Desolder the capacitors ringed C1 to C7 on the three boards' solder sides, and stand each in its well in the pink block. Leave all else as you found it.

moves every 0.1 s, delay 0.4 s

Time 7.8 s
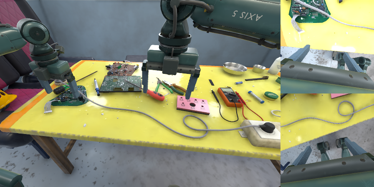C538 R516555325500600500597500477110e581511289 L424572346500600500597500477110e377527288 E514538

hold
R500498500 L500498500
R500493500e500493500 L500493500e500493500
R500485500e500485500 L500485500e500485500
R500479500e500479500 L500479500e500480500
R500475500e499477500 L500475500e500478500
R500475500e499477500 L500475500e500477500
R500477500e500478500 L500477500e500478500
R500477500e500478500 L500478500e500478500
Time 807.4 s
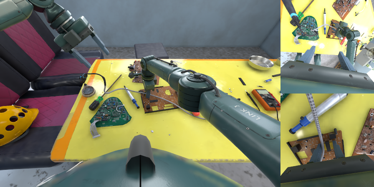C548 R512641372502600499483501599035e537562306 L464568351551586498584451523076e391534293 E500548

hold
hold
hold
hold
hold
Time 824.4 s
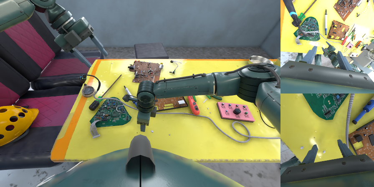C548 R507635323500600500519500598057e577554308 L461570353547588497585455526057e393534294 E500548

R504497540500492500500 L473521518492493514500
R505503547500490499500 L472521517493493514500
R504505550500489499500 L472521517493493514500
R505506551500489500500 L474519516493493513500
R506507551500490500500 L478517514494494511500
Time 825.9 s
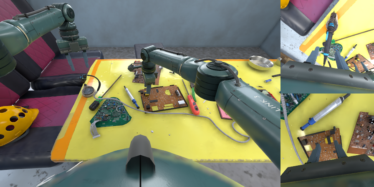C548 R512630371502600498483503599044e548556310 L432592371503597478584510553052e418536309 E500548

hold
hold
hold
hold
hold
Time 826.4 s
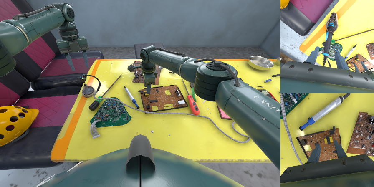C548 R512630371502600499483502599044e548556310 L432592371503597478584510553052e418536309 E500548

R500503500499500502500 L500504499500500500488
R500506501499500505500 L501510498
R500510502499500509500 L502518496499499500500
R500513503498500511500 L502524495e496508499
R500515502498500510500 L502525495500499500500
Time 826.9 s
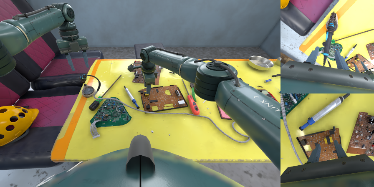C548 R512630372502600499483502599044e548556310 L432592371503598478584510553052e418537309 E500548

R500514502499500507500 L501523495500499500500
R500513501 L500519495
R499512501500500501500 L501515496
R500509500 L501510497
R500505499e484502495 L500506499
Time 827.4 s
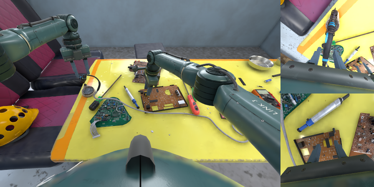C548 R509634372486599495482502598044e545559308 L430601367503597477583510555040e413539307 E500548

R501502500e488500497 L500503500
R500500500e494500498
hold
R500500500500500500460 L500500500500500500460
R500500500500500500460
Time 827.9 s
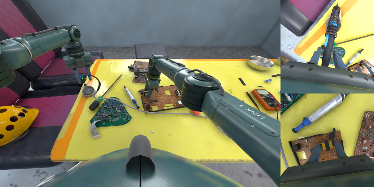C548 R512641372484599495483502598044e538563306 L433609367503597477583510555040e414544307 E500548

R501500500500500500462
hold
R500500500
hold
hold
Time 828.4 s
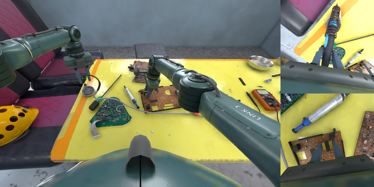C548 R512641372484599495482502598030e537563306 L433609367503597477583510555025e414544307 E500548

hold
hold
hold
L501499500
hold
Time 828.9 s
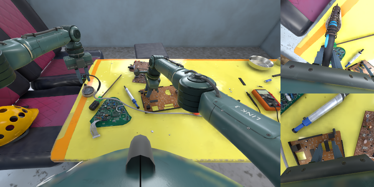C548 R512641372484599495483502598029e537563306 L433609367503597477583510555024e414544307 E500548

hold
hold
hold
hold
hold
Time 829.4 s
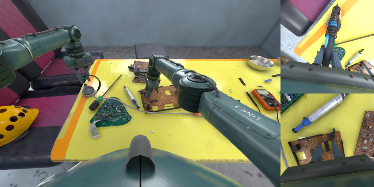C548 R512641372484599495483502598029e537563306 L434609367503597477583511555024e414544307 E500548

hold
hold
L500500500500500499500
L500500500501500498500
L500500500503499496500
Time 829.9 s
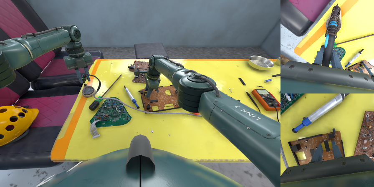C548 R509639372484599495482502598029e535560305 L430607366503597477583510555024e412541306 E500548

L500500500504499495500
L500500500504500494500
L500500501504500494500
L500500501505499493500
L500500500505499493500
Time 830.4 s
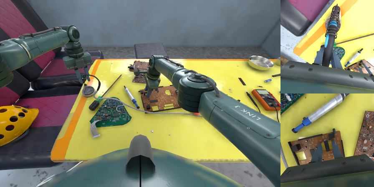C548 R512641372484599495483502598029e537563306 L433609367507598479583506556024e411544306 E500548

L500499500504500493500
L500499500504500493500
L500500500504499493500
L499500500504499493500
L499500500503499493500
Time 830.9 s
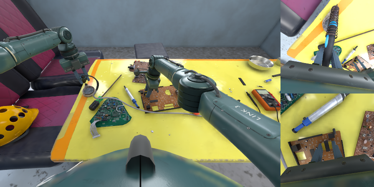C548 R512641372484599495482502598029e537563306 L433609367518598487582492557024e403545302 E500548

L499500501503499493500
L500500501504500493500
L500500501504500494500
L500500501503500495500
L500500501502500496500e496498497
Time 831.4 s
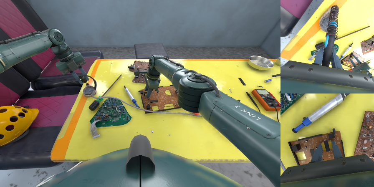C548 R512641372484599495482502598029e537563306 L433609367529595492580480557024e399546299 E500548

hold
hold
hold
L500501501501501499522
hold
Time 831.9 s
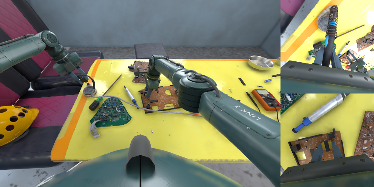C548 R512641372484599495482502598029e538563306 L433609367537593496577471557024e395547296 E500548

hold
hold
hold
hold
R500499501e506499502 L499497500
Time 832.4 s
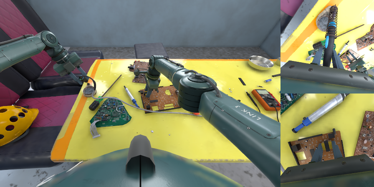C548 R512641372484599495483502598029e538563306 L433609367538592497577470556039e395547296 E500548

R500496501e517498505 L498493500
R500491501 L495487500
R500485500 L492480500
R500479499 L491474499
R500472499 L494471499500501500500
